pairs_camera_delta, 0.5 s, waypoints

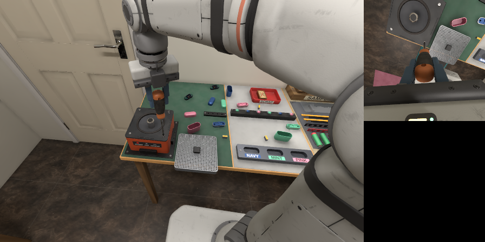R -66 -57 470, 0 67 74, 94 -26 23, 31. Base. Head 8 48. Camera 580, 0 -67 -74

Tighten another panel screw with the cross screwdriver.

position x=-3 y=+2 z=+3 rotation rx=+0.1 ry=+40.1 rz=+44.3 grip=-9 | base forward=+0 left=+0 turn_left=+0.0
